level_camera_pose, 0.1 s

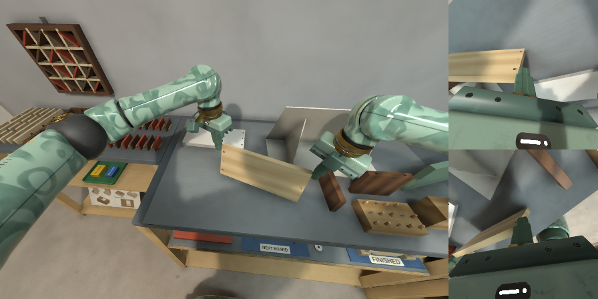R 261 378 267, -15 99 7, 70 15 -70, 0. L -18 379 386, 15 99 -6, -71 15 68, 0. Base. Head 5 46. Camera 527, 0 72 70, 100 0 0
R565595317485599507570515430000 L496595346515599494429515568000 B500500500 E500500

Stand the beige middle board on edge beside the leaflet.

R571594312485599508566516426000 L505594345516598492434516573000
